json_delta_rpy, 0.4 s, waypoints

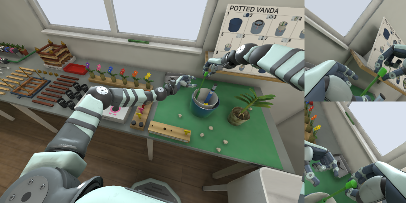R 673 -125 1049, 1 11 -99, 87 48 6, 4, tips 12 31 104, 20 52 105, 5 44 105, -9 37 47. L 657 -76 1002, 14 -99 0, -99 -14 -1, 25, tips 13 -13 104, 13 -65 106, 5 -36 62, -8 -34 55. Base. Head 15 51. Camera 129 19 1445, 60 16 -78, 25 -97 0

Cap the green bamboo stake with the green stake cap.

{"right": {"position": {"x": 0.6, "y": -0.4, "z": -0.9}, "rotation": {"roll": 0.0, "pitch": 0.1, "yaw": 0.0}, "grip": 0.06, "thumb": {"thumb_x": 0.0, "thumb_y": -1.1, "thumb_z": 0.0}, "index": {"index_x": 0.0, "index_y": 1.1, "index_z": 0.0}, "middle": {"middle_x": 0.0, "middle_y": 1.0, "middle_z": 0.0}, "ring": {"ring_x": 0.0, "ring_y": 0.0, "ring_z": -0.1}}, "left": {"position": {"x": 0.4, "y": 0.0, "z": -0.3}, "grip": 0.32, "thumb": {"thumb_x": 0.0, "thumb_y": 0.1, "thumb_z": 0.0}, "index": {"index_x": 0.0, "index_y": -0.2, "index_z": 0.0}, "middle": {"middle_x": 0.0, "middle_y": 0.0, "middle_z": -0.1}, "ring": {"ring_x": 0.0, "ring_y": 0.0, "ring_z": 0.1}}, "base": {"forward": -0.1, "left": 0.0, "turn_left": 0.0}}
